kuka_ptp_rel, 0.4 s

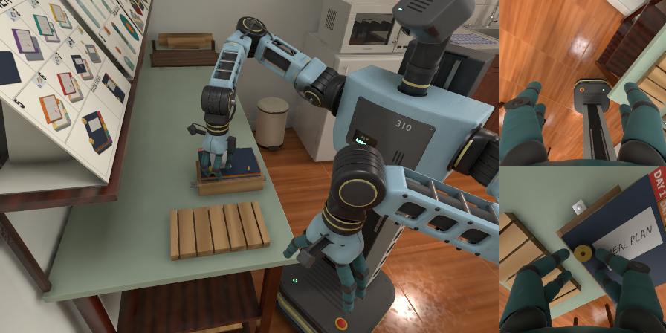R joints -31 115 27 119 -74 75 13, 406 -316 892, 0 0 -100, -90 -43 0, 35, tips 19 -26 131, 19 25 131, -19 26 131, -19 -25 131. L joints 99 30 -82 87 -83 103 -32, 500 114 982, 0 0 -100, 0 -100 0, 112, tips 19 66 131, 19 -66 131, -19 -66 131, -19 66 131. Torso joints 602. Base. Camera 816 231 1449, -55 -56 -62, -74 67 6

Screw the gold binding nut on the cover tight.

R: PTP_REL {A1 0.25, A2 -6.23, A3 1.32, A4 0.94, A5 -3.67, A6 4.25, A7 -49.35}
R: GRIP(35.2)
L: PTP_REL {A1 -0.07, A2 0.03, A3 -0.04, A4 0.03, A5 -0.05, A6 -0.08, A7 -0.02}
